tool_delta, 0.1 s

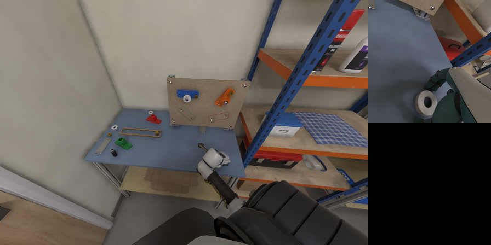R 210 709 397, 0 100 0, 78 0 62, 62, tips 15 8 124, 24 85 125, 6 85 125, -10 40 66, -21 39 59. Base. Head -30 42. Camera 1544, 0 67 74, 100 0 0

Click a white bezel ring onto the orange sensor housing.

R499501499500500500499t500500500i500500500m500500500r500500500l500500500 B500500500
